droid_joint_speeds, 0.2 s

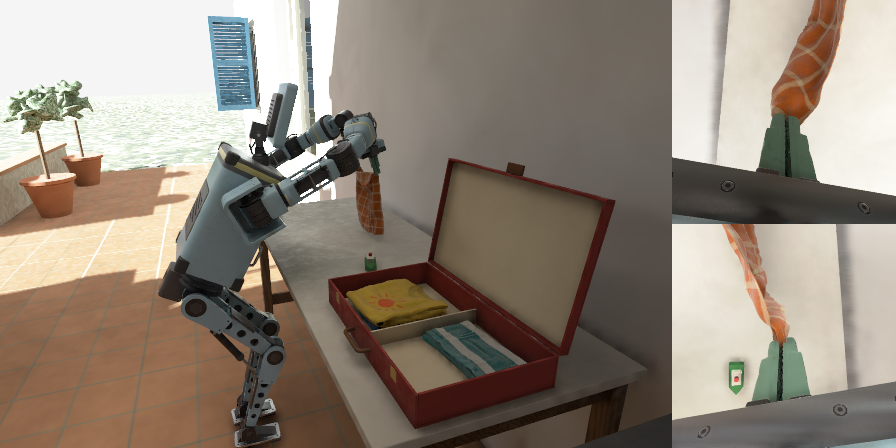R joints 145 5 -86 60 95 -99 -34, 605 -13 1129, 27 0 -96, 96 0 27, 2. L joints 139 33 -77 78 90 -105 -44, 604 218 1126, 26 1 -96, -96 -1 -26, 2. Torso joints 359. Base. Camera -110 -1634 1480, 30 90 -31, 95 -32 -3

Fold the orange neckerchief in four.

[0.00, -0.01, 0.00, -0.01, 0.00, 0.00, 0.00, 1.00, 0.00, 0.01, 0.00, 0.00, 0.00, 0.00, 0.00, 1.00, 0.000, -0.009, 0.146, 0.00]
